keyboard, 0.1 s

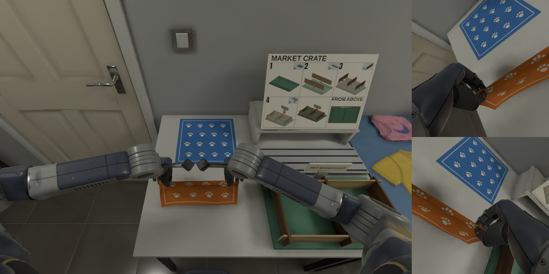R 80 610 308, 1 97 -24, 0 24 97, 0, tips 16 45 122, 21 57 126, 4 55 124, -13 51 121, -28 53 109. L -132 610 308, 0 97 -24, 0 -24 -97, 0, tips 16 -43 122, 20 -57 126, 4 -54 124, -12 -50 122, -28 -52 109. Base. Head 0 50. Camera 727, 0 76 64, 100 0 0

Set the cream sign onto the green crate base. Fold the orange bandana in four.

R> f11 w13 k2 L> f10 w14 k2
